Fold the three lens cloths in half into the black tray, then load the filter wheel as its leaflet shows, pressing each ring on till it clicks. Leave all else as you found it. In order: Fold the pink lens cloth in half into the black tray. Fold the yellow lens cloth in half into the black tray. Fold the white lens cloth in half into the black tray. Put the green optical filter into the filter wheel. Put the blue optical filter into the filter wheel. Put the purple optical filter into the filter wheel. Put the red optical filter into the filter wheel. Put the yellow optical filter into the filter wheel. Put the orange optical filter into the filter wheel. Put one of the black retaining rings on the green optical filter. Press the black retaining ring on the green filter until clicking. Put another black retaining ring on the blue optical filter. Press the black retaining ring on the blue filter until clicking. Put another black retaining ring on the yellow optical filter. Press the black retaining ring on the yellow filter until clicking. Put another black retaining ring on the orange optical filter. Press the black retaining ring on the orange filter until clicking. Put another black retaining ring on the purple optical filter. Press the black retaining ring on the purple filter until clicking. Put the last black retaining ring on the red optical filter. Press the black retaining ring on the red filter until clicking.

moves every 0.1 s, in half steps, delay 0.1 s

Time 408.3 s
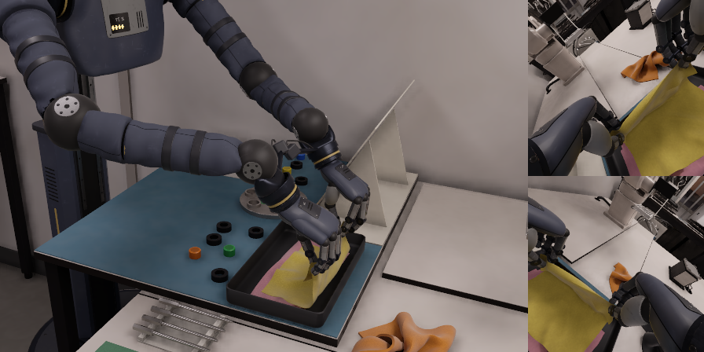C524 R528646474503599512597500476000t516542624i521556625m503551625r487548621l473551609e425588484 L545654514496600495417500556000t515465623i520451625m504452624r487453622l472451609e500603607

hold
R499502502
R497504500 L500502500
R496506502502502501500 L500504500
R496506502 L500504500500500503500
R495508503500502503500 L500504500
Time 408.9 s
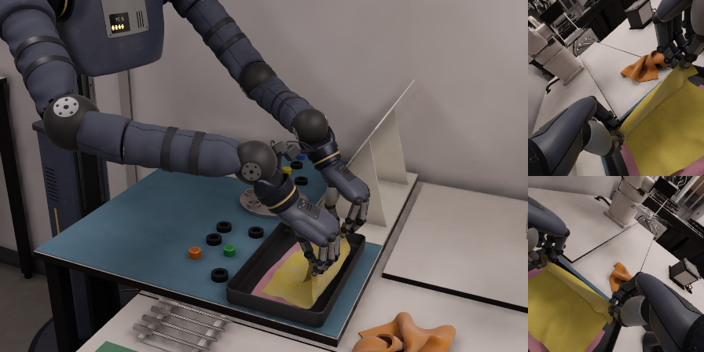C524 R527647474503599513597501475000t516542624i521556625m503551625r488548621l473551609e424588484 L545654514495600495417499556000t515465623i520451625m504452624r487453622l472451609e500603607

R493508502 L501504498
R492510503 L498504499502500501500
R489510504500500503500 L498504499
R488510505502500504500 L497506500502500504500
R486510507502500504500 L496508502
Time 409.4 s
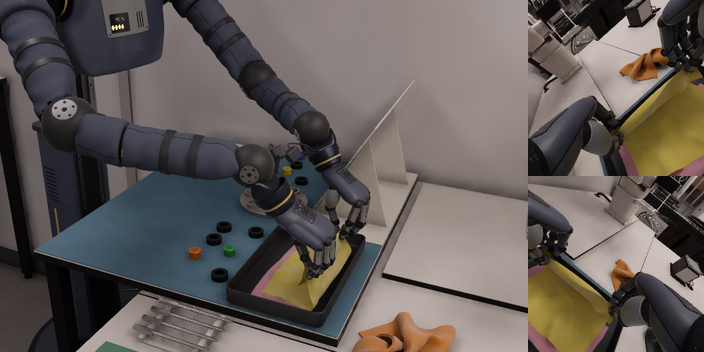C524 R525650475500599512597503475000t516542624i521556625m503551625r488548621l473551609e423589484 L545655514494600495417498556000t515465623i520451625m504452624r487453622l472451609e500602606

R483512507502500504500 L496506502502500504500
R483510507502500504500 L495506503502500504500
R483510507502500504500e490498494 L495504503502500504500
R482512508502500504500 L495506503502500504500
R483512507502500504500 L496506502502500504500
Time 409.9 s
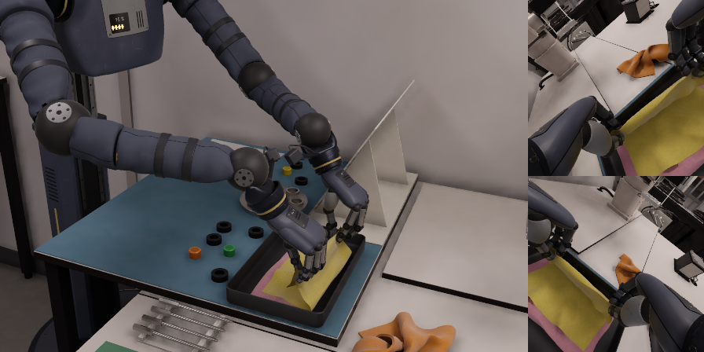C524 R521653477497599514596507474000t516542624i521556625m503551625r487548621l473551609e420590483 L543657514490599497417493556000t515464623i520451625m504452624r487453622l472451609e500602605

R485512505502500504500 L496506502502500504500
R488510505503500503500 L496504502502500504500
R489508506503500503500 L496504502
R490508505 L496504502500500503500
R492506503500500503500 L496504502
